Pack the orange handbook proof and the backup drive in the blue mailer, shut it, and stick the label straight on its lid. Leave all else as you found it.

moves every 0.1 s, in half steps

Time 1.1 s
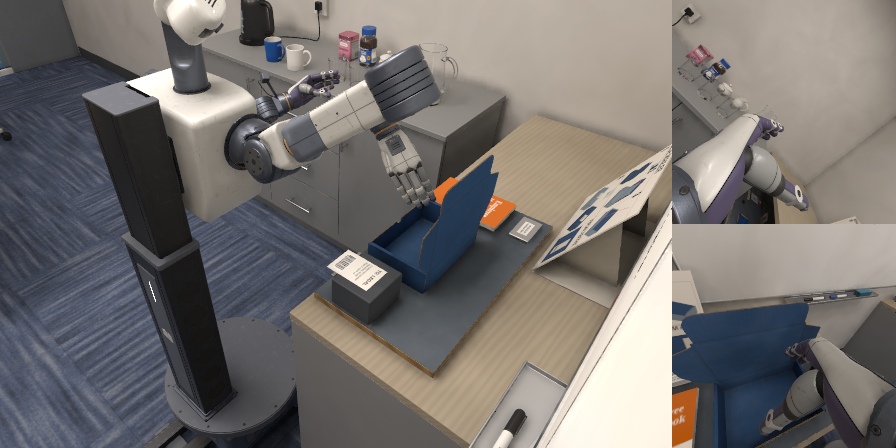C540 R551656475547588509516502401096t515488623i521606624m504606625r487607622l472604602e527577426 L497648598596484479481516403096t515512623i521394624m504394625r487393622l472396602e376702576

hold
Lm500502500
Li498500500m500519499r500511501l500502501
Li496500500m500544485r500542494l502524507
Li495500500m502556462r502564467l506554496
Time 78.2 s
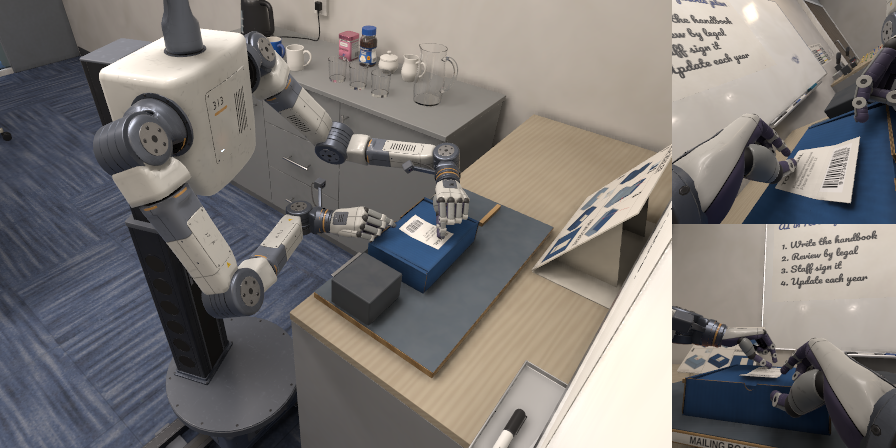C540 R533691477590543509539428443017t515525624i515569625m506544574r490540566l479539559e450681411 L566687468494577436507564576000t518463625i516443626m507456574r490460566l479461559e500671548

L479514519t494507501
L471510526
Rl500500501 L464508531
L464508533t501511503
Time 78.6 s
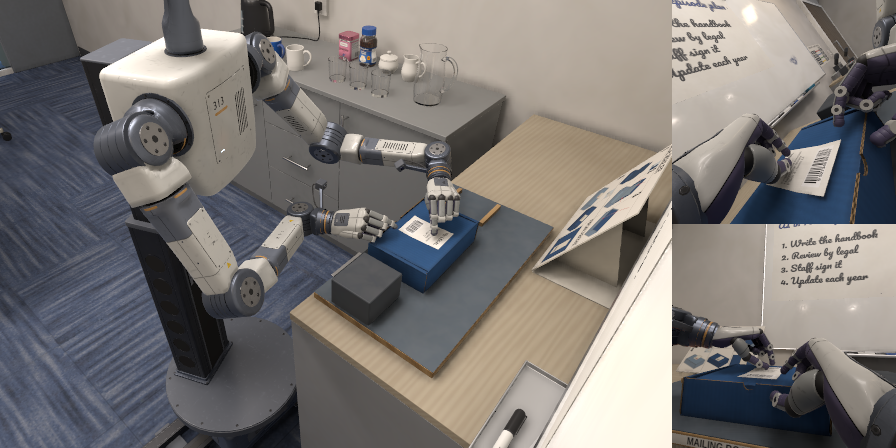C540 R534691477590543508540428443017t515524624i515569625m506544574r490540566l479539559e450681411 L560688472495577436507564576000t511460623i516443626m507456574r490460566l479461559e494674553

R502502499 L464508531t502511503
L464508531t503511503e467506540
L464510531t504512503
R500500500 L464508531t505512502
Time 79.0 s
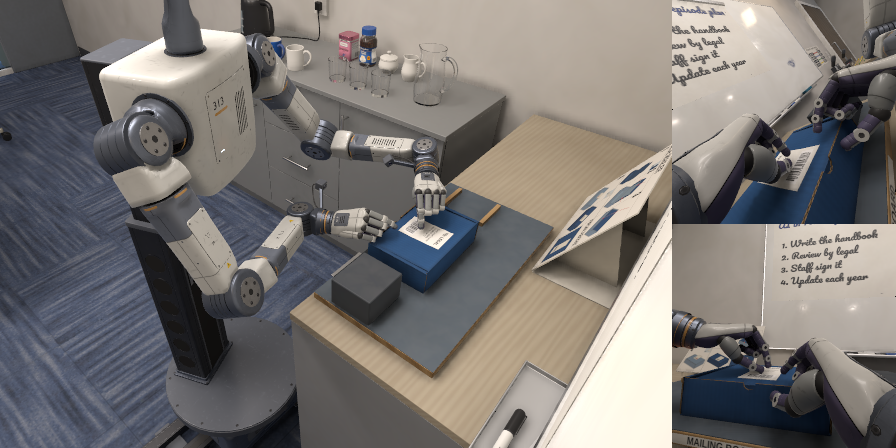C540 R534691477590543508540428443017t515524624i515569625m506544574r490540566l479539560e450681411 L553688478495576436507564576000t512460624i516443626m507456574r490460566l479461559e488675560

R494488500 L469502529
R486472496 L477494526t505518502i499496500
R477454493 L491476524t504531501i499484500
R470446485 L505462528t503538499i499478500
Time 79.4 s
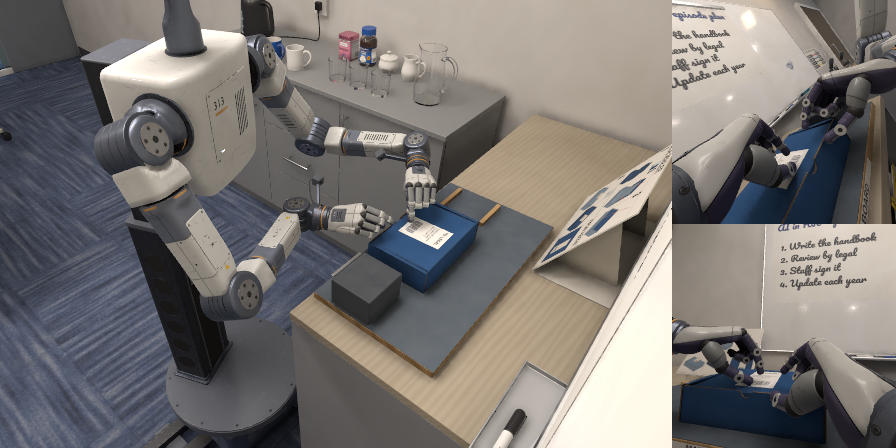C540 R532687476590543509540428443017t515524624i515569625m506544574r490540566l479539560e449681409 L549687483495577436507564576004t516468625i516442625m507456574r490460566l479461559e484675566

R467448462e490492455 L526450546t502533497
R467454439e485486435 L543442566t499507499
R468456426e480482425 L552440576t497490500
R466456423e473482423 L555442579t497484501
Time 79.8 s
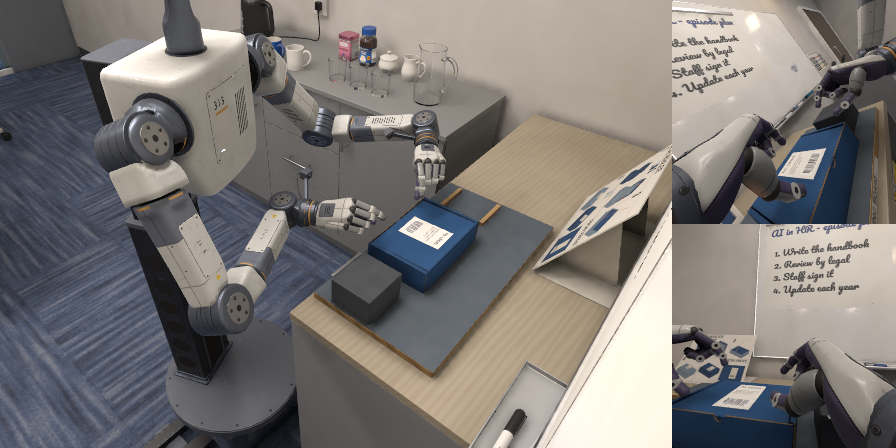C540 R524676466590543509540428443017t515524624i515569625m506544574r490540566l479539560e445679397 L556675496494577436506564576043t517497624i515421626m507456574r490460566l479461559e489669571

R466456423e471478423 L554442581
R466458423e467474425 L553442579
R466456423e465468425 L553442579
R468458426e464464430 L552444576
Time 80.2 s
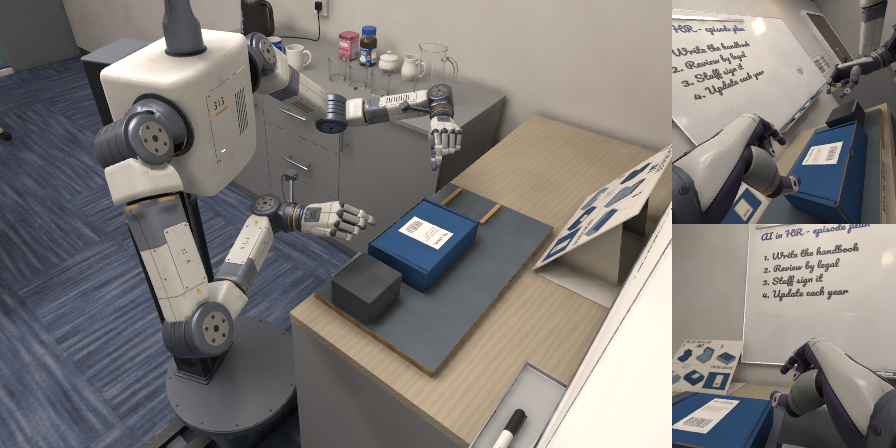C540 R517666449590543509540428443017t515524624i515569625m506544574r490540566l479539560e438673381 L567663512494576436506564576033t515486624i515421626m507456574r490460566l479461559e498660574

R478472451e476474453 L533464550
L513486521
hold
hold
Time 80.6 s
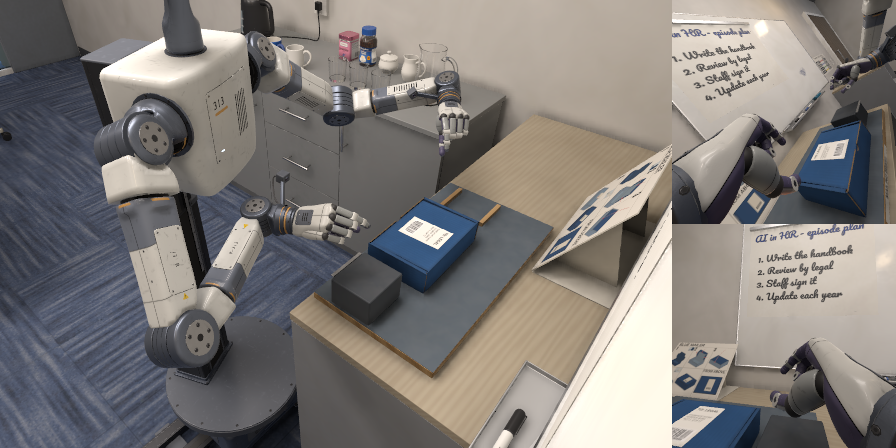C540 R514663443590543509540428443017t515524624i515569625m506544574r490540566l479539560e435670375 L572658519494577436507564576033t515486624i515421626m507456574r490460566l479461559e502655575

hold
hold
hold
hold
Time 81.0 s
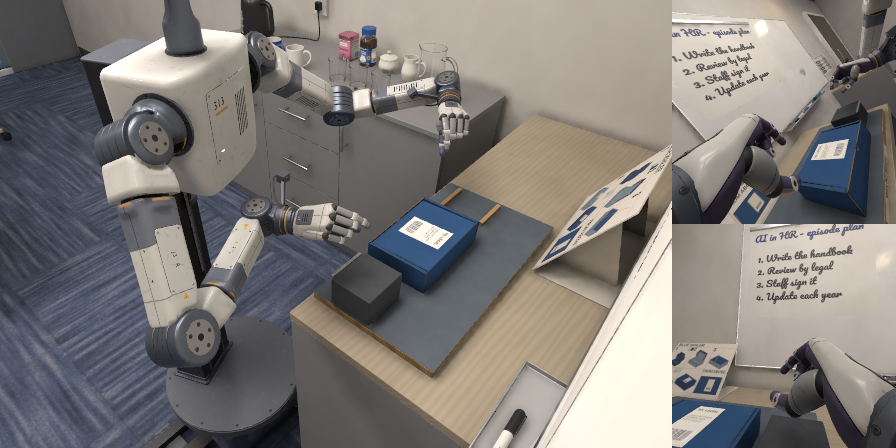C540 R514663443590543509540428443017t515524624i515569625m506544574r490540566l479539560e435670375 L572658519494577436507564576033t515486624i515421626m507456574r490460566l479461559e502655575

hold
hold
hold
hold
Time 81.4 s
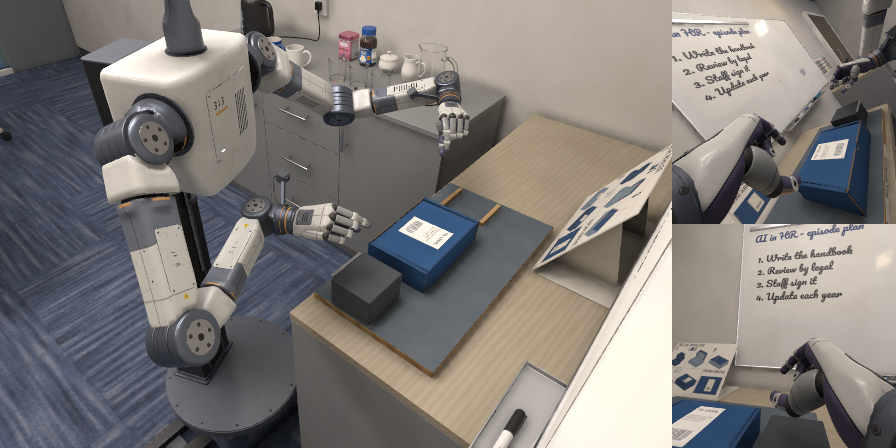C540 R514663443590543509540428443017t515524624i515569625m506544574r490540566l479539560e435670375 L572658519494577436507564576033t515486624i515421626m507456574r490460566l479461559e502655575

hold
hold
hold
hold
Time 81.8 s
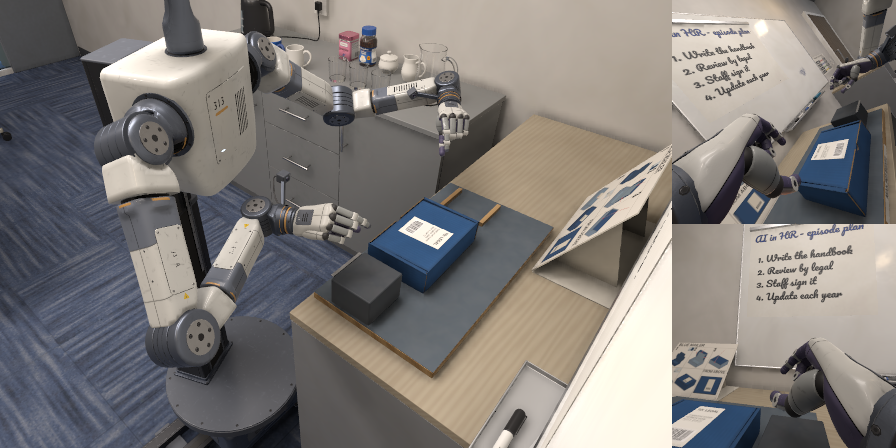C540 R514663443590543509540428443017t515524624i515569625m506544574r490540566l479539560e435670375 L572658519494577436507564576033t515486624i515421626m507456574r490460566l479461559e502655575

done
